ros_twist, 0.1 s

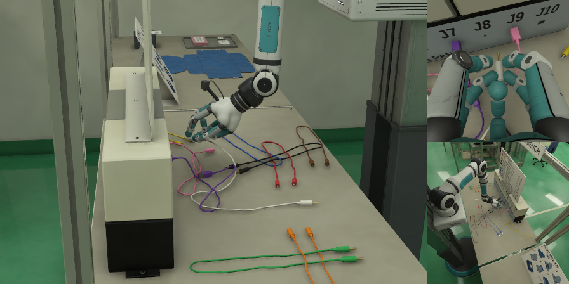R 584 206 96, 74 -17 -65, -65 -43 -63, 25, tips 0 -25 147, 23 -8 147, 10 12 146, 13 -17 93, -6 -3 142. Base. Camera 747 1906 716, -12 -93 -35, -99 12 0

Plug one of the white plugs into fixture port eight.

twist: {linear: {x: 0.087, y: 0.017, z: -0.066}, angular: {x: -0.06, y: 0.05, z: 0.42}}
gripper: {position: 0.009}
thumb: {thumb_x: 0.000, thumb_y: 0.000, thumb_z: 0.000}
index: {index_x: 0.000, index_y: 0.000, index_z: 0.000}
middle: {middle_x: 0.000, middle_y: 0.000, middle_z: 0.000}
ring: {ring_x: 0.000, ring_y: 0.000, ring_z: 0.000}
little: {little_x: 0.000, little_y: 0.000, little_z: 0.000}
cmd_vel: {linear: {x: 0.000, y: 0.000}, angular: {z: 0.00}}
